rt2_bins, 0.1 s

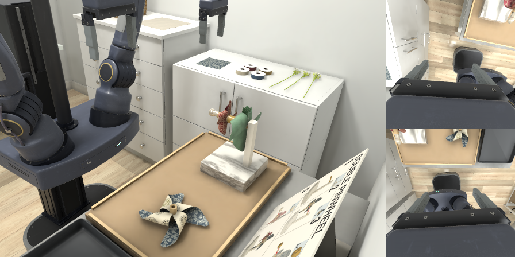R 367 -95 392, 0 0 -100, 0 -100 0, 110. L 398 325 342, 0 0 -100, 0 -100 0, 110. Base. Camera 896 -600 600, -44 74 -51, 85 53 3

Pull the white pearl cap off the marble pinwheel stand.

0 128 128 128 128 128 128 0 128 128 128 128 128 128 0 133 125 130
